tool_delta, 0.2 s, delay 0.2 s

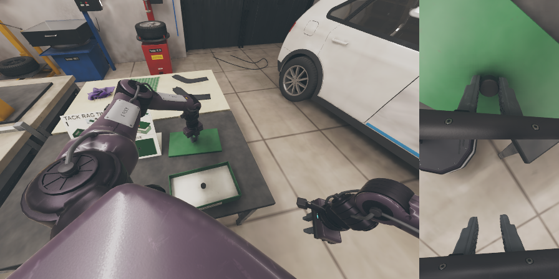R 354 588 81, 0 100 0, 33 0 94, 30. L -97 688 563, 0 100 0, 78 0 63, 25. Base. Head 36 50. Camera 721, 0 77 63, 100 0 0

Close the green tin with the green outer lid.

R500500500500500500500 L496498449500501499476 B500500500
